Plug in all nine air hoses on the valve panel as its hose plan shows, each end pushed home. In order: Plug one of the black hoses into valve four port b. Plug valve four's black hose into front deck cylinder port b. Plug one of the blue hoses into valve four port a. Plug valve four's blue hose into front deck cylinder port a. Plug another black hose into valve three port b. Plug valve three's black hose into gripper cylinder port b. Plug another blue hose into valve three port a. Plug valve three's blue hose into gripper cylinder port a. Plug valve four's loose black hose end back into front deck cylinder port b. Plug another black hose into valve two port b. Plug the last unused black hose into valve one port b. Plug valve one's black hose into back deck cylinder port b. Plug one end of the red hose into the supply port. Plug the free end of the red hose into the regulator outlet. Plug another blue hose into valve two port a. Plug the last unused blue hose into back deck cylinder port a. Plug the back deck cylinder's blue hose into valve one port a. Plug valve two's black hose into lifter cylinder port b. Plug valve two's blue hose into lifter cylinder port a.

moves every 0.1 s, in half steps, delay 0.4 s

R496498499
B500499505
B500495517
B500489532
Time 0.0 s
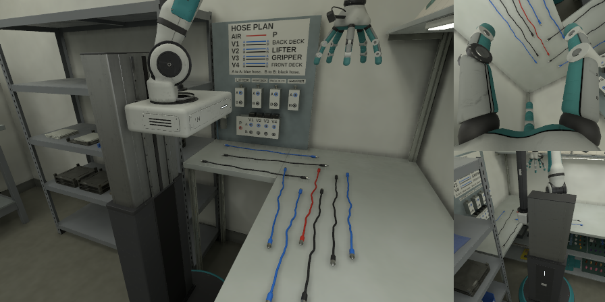C522 R594508459500600500539500592158t500410647i585472647m553573647r447573647l415472647e495426445

B501485546
B501482557
B501480564
B501479567
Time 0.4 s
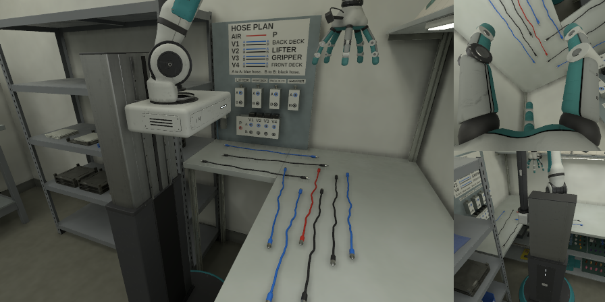C522 R593508465500600500534500594158t500410647i585472647m553573647r447573647l415472647e494426445

R498498499 B501479566
B501481561
B501484551
B501488538
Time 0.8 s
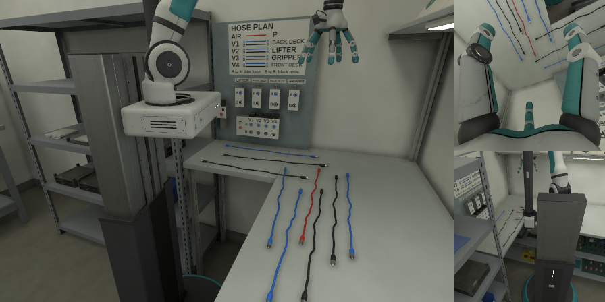C522 R583508484500600500515500599158t500410647i585472647m553573647r447573647l415472647e491426446

B500492523
B500497509
hold
hold
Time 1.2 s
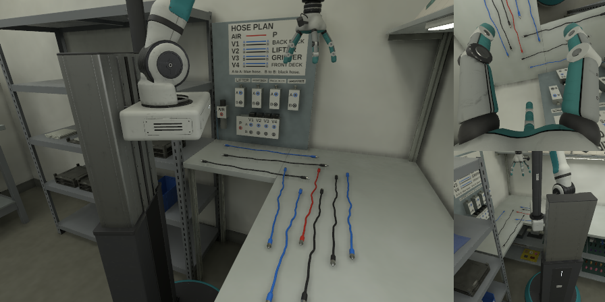C522 R574508497500600500501500600158t500410647i585472647m553573647r447573647l415472647e488426446

hold
hold
R492506501502502501500t500502500i498501500m499498500r501498500l502501500
R486518509502502504500t500506500i494502500m497495500r503495500l506502500
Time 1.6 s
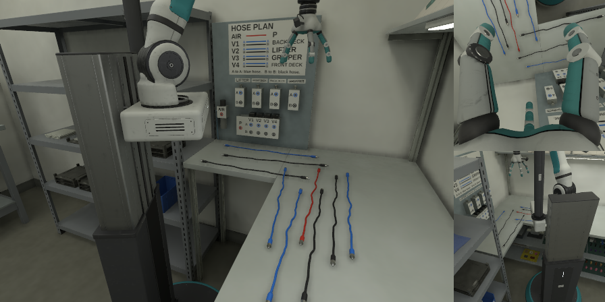C522 R572508500500600500498500600158t500410647i585472647m553573647r447573647l415472647e488426447

R480530517501504508500t500509500i492503500m495493500r505493500l508503500
R474538521503506510500t500510500i490503500m494492500r506492500l510503500
R472542524504506511500t500509500i490503500m494492500r506492500l510503500
R471544526504506511500t500507500i490503500m493491500r507491500l510503500
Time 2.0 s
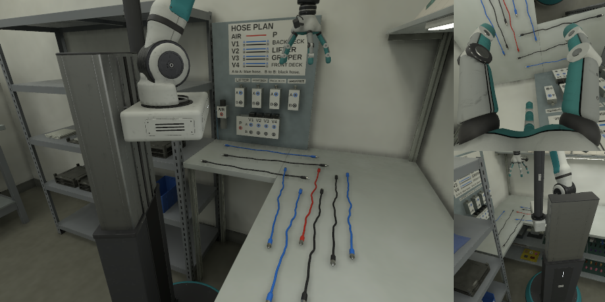C522 R571510501498600501499499600158t500413647i583473647m551570647r449570647l417473647e488426447

R469546525503508512500t500506500i490503500m494491500r506491500l510503500
R469546525503508512500t500505500i490503500m494491500r506491500l510503500
R470546527503508512500t500506500i490503500m494491500r506491500l510503500
R468546526503508512500t500507500i490504500m493491500r507491500l510504500
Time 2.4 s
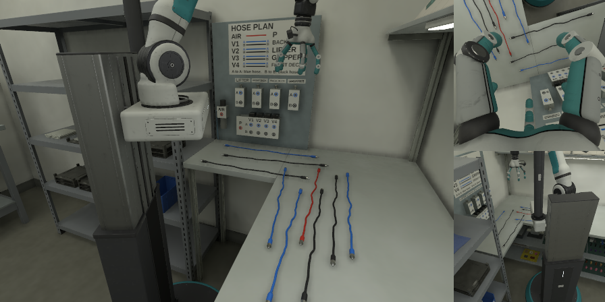C522 R565519507490599503504497600133t500425647i571477647m544560647r456560647l429477647e490428450

R469546525503508512500t500508500i489504500m493491500r507491500l511504500
R469546525502508511500t500509500i489504500m493491500r507491500l511504500
R471546526502508511500t500509500i489503500m493491500r507491500l511503500
R470546527502508511500t500509500i489503500m493491500r507491500l511503500
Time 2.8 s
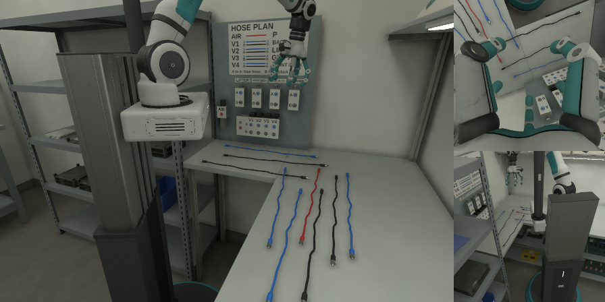C522 R559529513482598505510497599114t500431647i560480647m538551647r462551647l440480647e493430453

R470546527502508511500t500508500i489504500m493490500r507490500l511503500
R471546526502510511500t500509500i489504500m493490500r507490500l511504500
R469546525500510510500t500510500i488504500m493490500r507490500l512504500
R468546526500508510500t500511500i488504500m493490500r507490500l512504500
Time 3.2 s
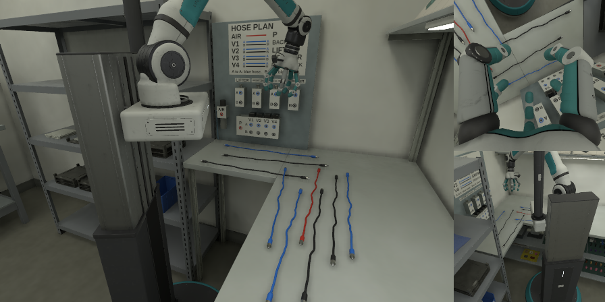C522 R553540519473596507516497599089t500442647i548484647m529540647r471540647l452484647e497433457

R470546527500508510500t500511499i492502499m496495499r504495499l511504499
R471546526500510510500t500511499i494502499m496495499r504495499l506502499
R469546525500510510500t500511500i496501500m497496500r503496500l504501500
R469546525500510510500t500511500i497501500m498497500r502497500
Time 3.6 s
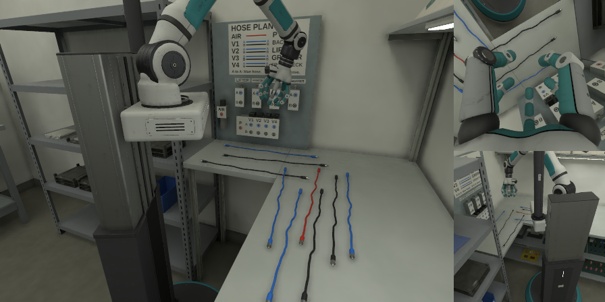C522 R545552526465593509524499597060t500455647i533489647m520528647r480528647l467489647e501439464

R470546527500510510500t500502499i494502498m497496498r503496498l506502498
R470546527498510509500t500501500i499500500m500499500r500499500l501500500
R469546525498510509500t500502500
R469546525498510509500t500503500i499501500m499499500r501499500l502501500
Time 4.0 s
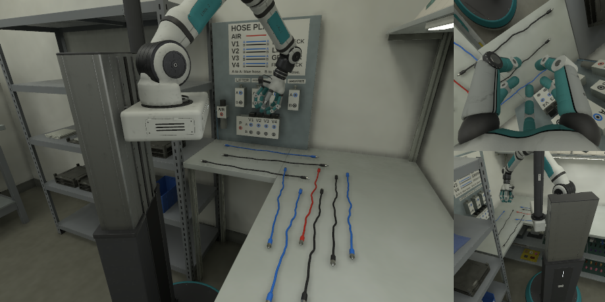C522 R540562532459591511530502595044t500466647i527491647m517523647r483523647l473491647e503444469

R470546527498510509500t500506498i493503497m495494497r505494497l507503497
R470546527498510509500t500501500i501500500m500501500r500501500l499500500
R469546525498510506500t500501501m501502501r499502501
R468546526498510506500
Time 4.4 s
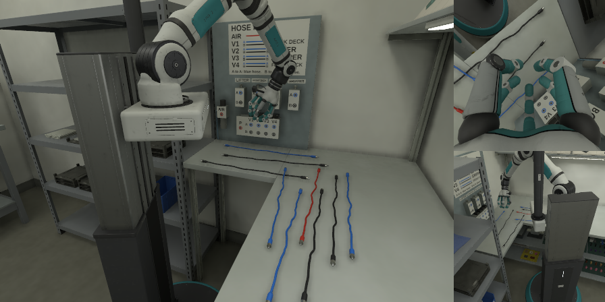C522 R532574539453587513538507592039t500471646i525492646m516522647r484522647l475492647e507452476

R468546526497510508500i502499501
R471546526497510508500
R470546527498510506500
R469546525498510506500
